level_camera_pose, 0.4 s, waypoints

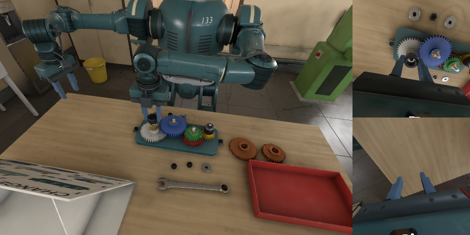R -387 382 525, 0 100 1, -40 1 -92, 46. L -70 409 426, 1 100 0, 99 -1 -15, 35. Base. Camera 502, 2 69 72, 100 -3 0
R403595381500600501460501408046 L482602356501600500599499485035 B500500500

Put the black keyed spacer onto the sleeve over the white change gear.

L482605356501600500599499485025
